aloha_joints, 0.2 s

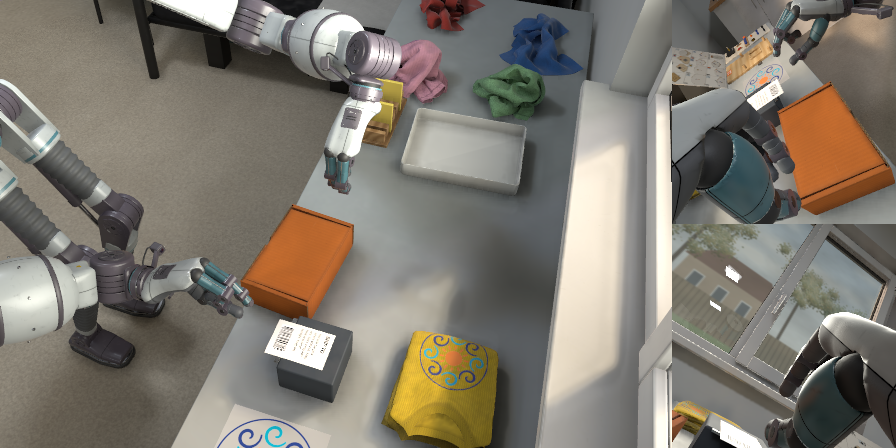R joints 56 66 -71 117 -62 -63 119, 696 -299 875, 88 -1 -47, 47 -1 88, 16, tips 22 32 153, 23 82 154, 9 54 93. L joints 81 23 -43 80 79 -87 -50, 787 34 922, 0 0 -100, 1 100 0, 20, tips 21 -38 153, 30 -78 155, 6 -78 154. Torso joints 448. Base. Camera 1067 -850 1830, -21 63 -75, 95 32 0
[1.412, 0.397, -0.742, 1.402, 1.384, -1.524, -0.872, 0.17, 0.021, -0.038, 0.153, 0.030, -0.078, 0.155, 0.006, -0.078, 0.154, 0.972, 1.144, -1.237, 2.050, -1.083, -1.092, 2.080, 0.13, 0.022, 0.032, 0.153, 0.023, 0.082, 0.154, 0.009, 0.054, 0.093, 0.448, 0.000, 0.000, 0.000]

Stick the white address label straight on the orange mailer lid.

[1.412, 0.397, -0.742, 1.402, 1.384, -1.524, -0.872, 0.16, 0.021, -0.039, 0.153, 0.030, -0.078, 0.154, 0.006, -0.078, 0.154, 0.950, 1.110, -1.239, 1.992, -1.180, -1.118, 2.140, 0.08, 0.022, 0.034, 0.153, 0.023, 0.081, 0.154, 0.009, 0.054, 0.094, 0.448, 0.000, 0.000, 0.000]
